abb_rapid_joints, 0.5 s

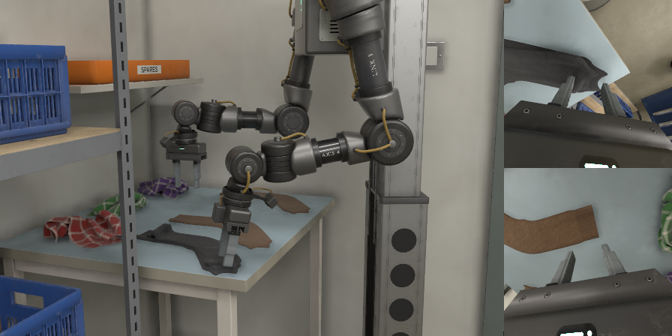R joints 6 -2 -8 95 -6 -102 126, 446 -194 882, 0 0 -100, 93 -37 0, 50. L joints -21 -4 0 108 11 -75 1, 312 255 813, 20 0 -98, -23 97 -5, 50. Torso joints 945. Base. Camera 243 1485 1236, 1 -98 -18, -100 -1 -1
T_ROB_R: MoveAbsJ [6.2,-2.0,-7.7,95.3,-6.1,-102.0,125.8], vmax, fine, tool0;
T_ROB_R: g_MoveTo 50.2;
T_ROB_L: MoveAbsJ [-21.0,-3.6,-0.1,107.7,11.4,-74.6,0.6], vmax, fine, tool0;
T_ROB_L: g_MoveTo 49.6;
Set_torso [944.9];
Set_base [0.0,0.0,0.0];

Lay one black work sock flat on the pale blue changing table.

T_ROB_R: MoveAbsJ [6.1,-2.0,-7.7,95.3,-6.1,-101.9,125.7], vmax, fine, tool0;
T_ROB_L: MoveAbsJ [-19.6,-7.5,6.5,103.9,5.8,-73.0,-1.1], vmax, fine, tool0;
